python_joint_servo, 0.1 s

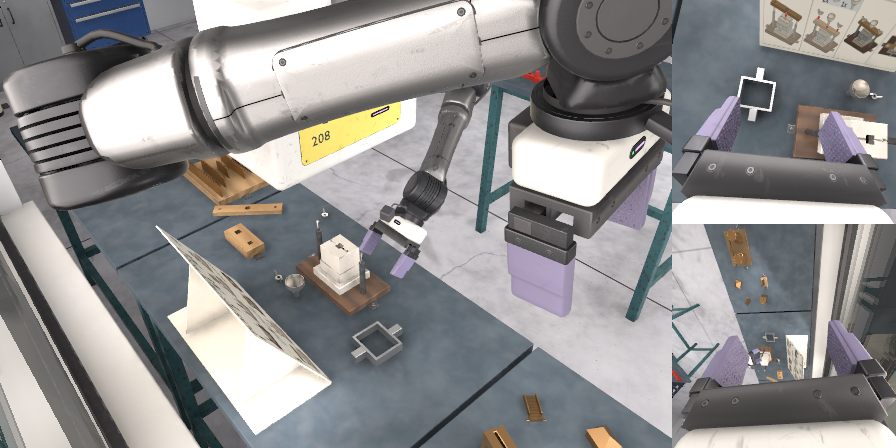R joints 119 35 -97 79 -68 97 41, 580 -204 754, 9 10 -99, 9 -99 -9, 94. L joints -37 50 -48 127 37 -31 126, 21 122 187, -2 -71 -70, -100 3 0, 94. Torso joints 681. Base. Camera 717 -516 1016, -64 47 -61, 63 77 -6
right.servo_j([2.078, 0.612, -1.686, 1.384, -1.184, 1.688, 0.715])
right.gripper.move(0.094)
left.servo_j([-0.642, 0.878, -0.830, 2.214, 0.641, -0.540, 2.203])
left.gripper.move(0.094)
torso.move(0.681)
base.move(0.000, 0.000, 0.000)

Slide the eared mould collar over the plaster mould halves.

left.servo_j([-0.497, 0.790, -0.885, 2.087, 0.730, -0.573, 2.144])
